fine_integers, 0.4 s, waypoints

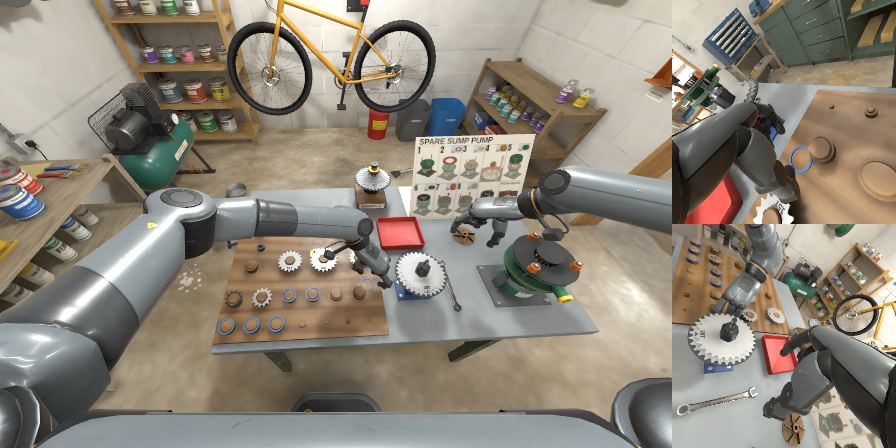R 504 -357 208, 0 -1 -100, 61 79 -1, 50, tips 16 1 124, 28 91 125, 6 44 75, -13 40 66. L 461 -104 49, 0 0 -100, 47 88 1, 31, tips 17 -14 109, 27 -79 110, 6 -44 75, -13 -40 67. Base. Head 0 50. Camera 127 0 707, 64 0 -77, 0 -100 0
50368,-35687,20788,-10058,-29761,140,4988,1644,122,12386,2761,9121,12509,560,4399,7473,-1312,4033,6637,46068,-10443,4877,7562,30455,75,3100,1681,-1398,10892,2690,-7893,10956,560,-4402,7527,-1309,-4017,6685,0,0,0,-10,8800

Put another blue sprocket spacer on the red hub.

50370,-35736,20763,-10055,-29759,131,4973,1656,190,12391,2754,9140,12508,560,4400,7484,-1318,4032,6647,46066,-10150,561,7538,30448,100,3068,1686,-1377,10890,2669,-7816,10954,560,-4403,7538,-1357,-4012,6696,3,0,4,-26,8798
